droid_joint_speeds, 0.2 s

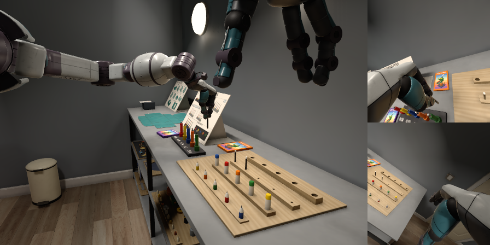R joints 42 108 -4 130 88 -61 43, 546 -408 406, 0 0 -100, 100 0 0, 119, tips 21 -14 152, 30 130 154, 6 130 155. L joints 99 51 -76 106 40 -87 79, 804 267 204, 7 3 -100, -89 -44 -8, 0, tips 22 -42 153, 25 -64 155, 9 -56 79. Torso joints 463. Base. Camera 323 -657 415, 36 90 -23, 93 -37 -2

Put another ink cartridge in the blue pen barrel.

[0.02, 0.00, 0.00, 0.00, 0.02, -0.01, -0.01, 0.00, 0.000, 0.000, 0.000, 0.000, 0.000, 0.000, 0.000, 0.000, 0.000, -0.01, 0.41, 0.04, 0.05, 0.12, 0.26, -0.23, 1.00, 0.000, 0.000, 0.000, 0.000, 0.000, 0.000, 0.000, 0.000, 0.000, -0.006, 0.000, 0.000, 0.00]
